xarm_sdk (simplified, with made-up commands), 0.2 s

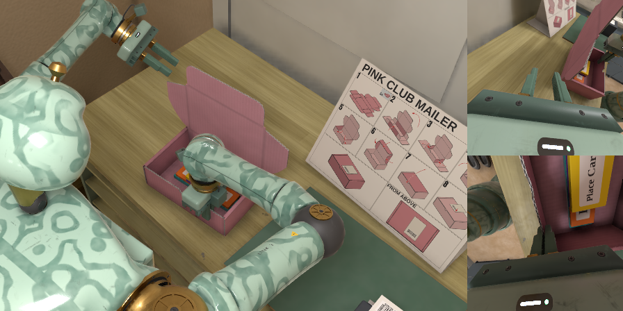R 392 -13 54, 0 0 -100, 100 0 0, 2. L 611 282 181, 23 -83 -51, -96 -27 0, 30. Base. Camera -123 -482 1118, 50 38 -78, 61 -79 0
right.set_servo_cartesian([391.6, -13.4, 53.6, -179.9, -0.1, 89.9])
right.set_gripper_position(18)
left.set_servo_cartesian([611.1, 282.1, 181.4, 179.6, -59.5, -73.8])
left.set_gripper_position(235)
base.move(0.0, 0.0, 0.0)

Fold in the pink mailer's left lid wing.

right.set_servo_cartesian([391.8, -13.5, 53.1, -180.0, 0.2, 89.9])
right.set_gripper_position(0)
left.set_servo_cartesian([610.0, 264.0, 181.7, 180.9, -59.8, -75.2])
left.set_gripper_position(498)
base.move(0.0, 0.2, 0.0)
